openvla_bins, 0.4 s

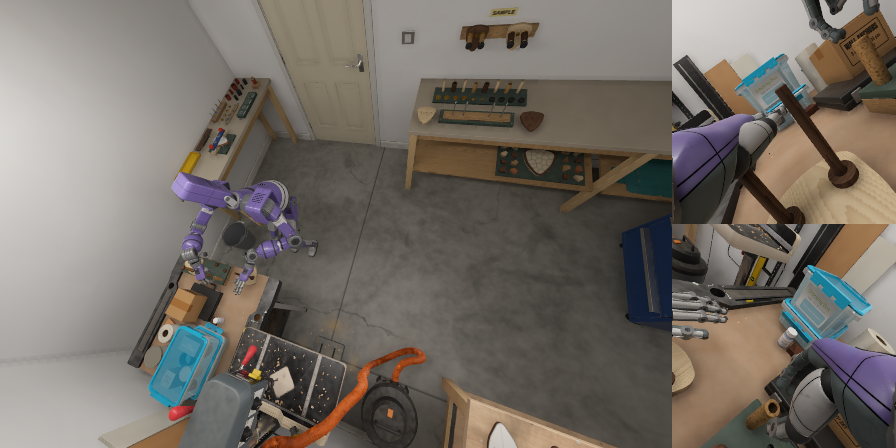R -834 352 1608, 21 37 90, 8 91 -40, 37, tips 15 21 125, 24 73 125, 6 73 125, -10 40 66. L -613 403 1654, 1 73 68, 48 -60 64, 30, tips 56 -104 74, 27 -144 97, 4 -153 102, -18 -144 97. Base. Camera 1553, -21 -37 -90

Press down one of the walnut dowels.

128 128 128 128 128 128 99 128 128 128 128 128 128 128 128 128 128 128 128 113 113 94 128 128 128 80 128 128 128 128 128 128 128 128 128 128 128 128 128 128 128
